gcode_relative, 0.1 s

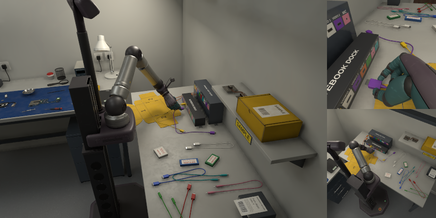R 488 282 900, 61 -1 -80, -1 -100 1, 8, tips 15 30 124, 15 61 125, 7 44 65, -10 42 58, -21 41 53. Base. Camera 151 -1165 1819, 13 84 -53, 98 -17 -4

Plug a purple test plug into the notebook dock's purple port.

G91 G1 X2.6 Y-0.6 Z-2.5 A0.0 B0.0 C0.0 S0.0
